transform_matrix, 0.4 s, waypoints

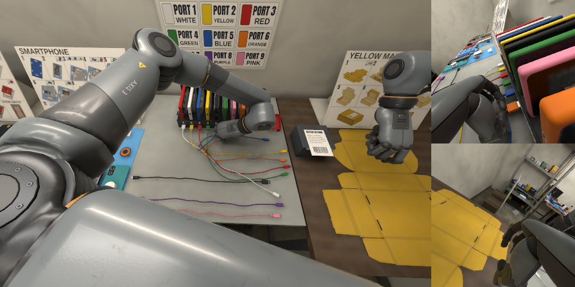R 482 -347 166, 3 -8 -100, -98 -21 -1, 13, tips 17 26 108, 26 67 109, 6 44 75, -13 40 67. L 514 114 11, 27 14 -95, 40 -92 -2, 0, tips 17 -38 108, 24 -50 109, 6 -44 66, -13 -41 59. Base. Head 18 58. Camera 113 21 576, 51 17 -84, 31 -95 0
right matrix: 0.205 -0.978 0.031 0.482 -0.975 -0.207 -0.085 -0.347 0.089 -0.013 -0.996 0.166; gripper: 0.013; thumb: 0.017 0.026 0.108; index: 0.026 0.067 0.109; middle: 0.006 0.044 0.075; ring: -0.013 0.040 0.067
left matrix: 0.877 0.397 0.269 0.514 0.372 -0.917 0.142 0.114 0.303 -0.025 -0.953 0.011; gripper: 0.000; thumb: 0.017 -0.038 0.108; index: 0.024 -0.050 0.109; middle: 0.006 -0.044 0.066; ring: -0.013 -0.041 0.059
base: 0.000 0.000 0.000
head: 0.318 1.005

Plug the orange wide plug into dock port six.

right matrix: 0.205 -0.978 0.029 0.483 -0.975 -0.207 -0.085 -0.347 0.089 -0.011 -0.996 0.165; thumb: 0.017 0.026 0.107
left matrix: 0.876 0.398 0.273 0.528 0.372 -0.917 0.143 0.119 0.308 -0.024 -0.951 0.011; gripper: 0.001; thumb: 0.018 -0.046 0.103; index: 0.023 -0.042 0.104; middle: 0.006 -0.045 0.064; ring: -0.013 -0.042 0.056
head: 0.319 1.005
